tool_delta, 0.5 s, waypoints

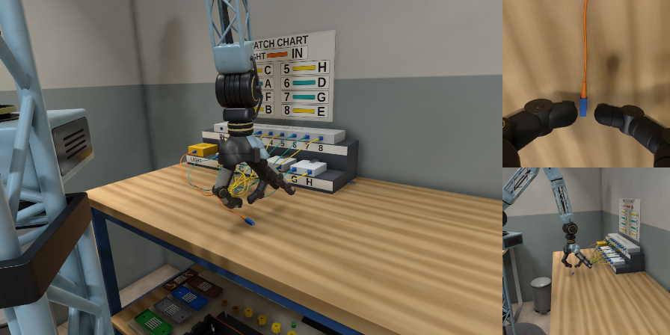R -27 302 720, 1 100 1, 83 -2 56, 16, tips 0 -21 158, 30 123 159, 0 18 160, -30 124 157. Base. Camera 347, -1 28 96, 100 4 0

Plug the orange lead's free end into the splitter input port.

R512498542496500500488t500506500i500502498m500493500r500500501 B500500500
